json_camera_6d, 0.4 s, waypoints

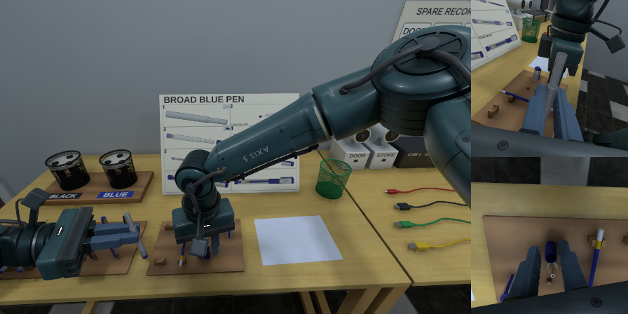R -61 202 457, 0 84 54, -95 16 -25, 23. L -193 143 395, 94 0 33, 28 52 -81, 11. Base. Camera 439, 0 -84 -54
{"right": {"position": [-0.061, 0.202, 0.457], "rotation": [0.299, 0.515, -0.803, -0.954, 0.160, -0.253], "gripper": 0.023}, "left": {"position": [-0.193, 0.143, 0.395], "rotation": [0.167, -0.855, -0.492, 0.283, 0.519, -0.806], "gripper": 0.011}, "base": [0.000, 0.000, 0.000]}

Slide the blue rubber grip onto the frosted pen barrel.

{"right": {"position": [-0.061, 0.201, 0.457], "rotation": [0.297, 0.516, -0.803, -0.955, 0.160, -0.251], "gripper": 0.017}, "left": {"position": [-0.192, 0.142, 0.395], "rotation": [0.165, -0.857, -0.488, 0.283, 0.515, -0.809], "gripper": 0.000}, "base": [0.000, 0.000, 0.000]}
